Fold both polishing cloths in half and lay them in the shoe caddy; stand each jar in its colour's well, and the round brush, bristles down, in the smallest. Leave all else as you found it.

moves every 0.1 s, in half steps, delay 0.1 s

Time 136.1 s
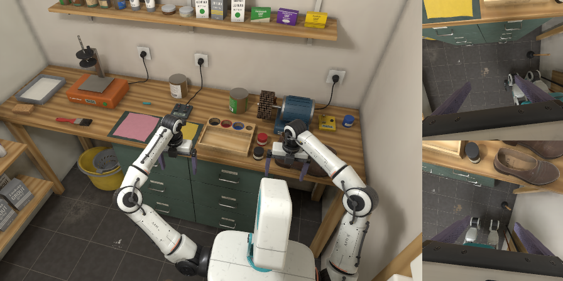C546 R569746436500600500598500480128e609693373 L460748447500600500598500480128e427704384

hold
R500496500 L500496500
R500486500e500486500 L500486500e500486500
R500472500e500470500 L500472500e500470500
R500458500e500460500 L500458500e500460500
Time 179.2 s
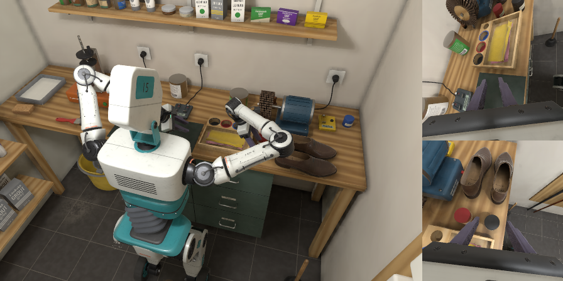C546 R553767498547588490480500402078e563703442 L463760528551576539507542410034e364672515

R507546499500500500485
R507540499
R505528498
R503514499
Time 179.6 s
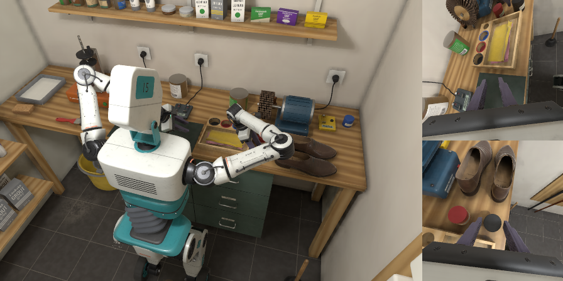C546 R554775497547588490480500402062e563707442 L463760528551576539507542409034e364672515

hold
R500500500
R500500500500500500477
hold
hold
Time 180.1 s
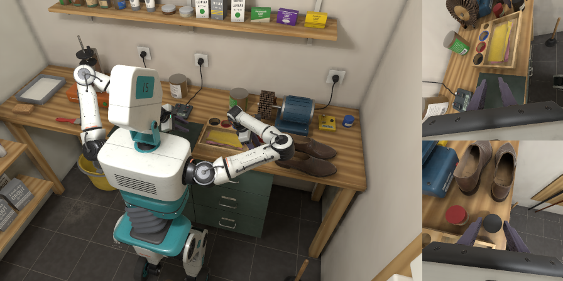C546 R554777497547588490480500402062e564708442 L463760528551576539507542410034e364672515

hold
hold
hold
R500488500500500500490
R500472500
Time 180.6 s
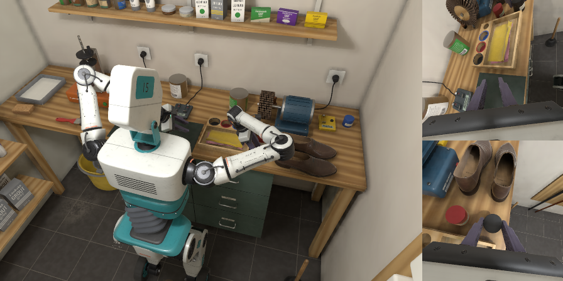C546 R554777497547588490480500402051e564707442 L463760528551576539507542410034e365672515

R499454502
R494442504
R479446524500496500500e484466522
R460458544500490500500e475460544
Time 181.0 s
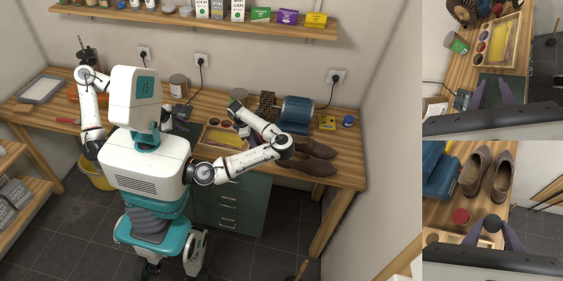C546 R554770497547588490480500402051e563705441 L463760528551576539507542410034e365672515

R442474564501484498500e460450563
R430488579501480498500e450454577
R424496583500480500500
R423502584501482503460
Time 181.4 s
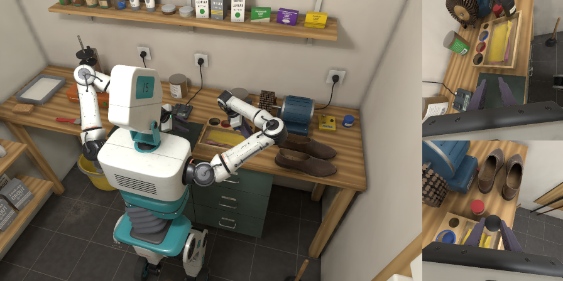C546 R542762511549587495490500401041e555695454 L463760528551576539507542410034e365672515

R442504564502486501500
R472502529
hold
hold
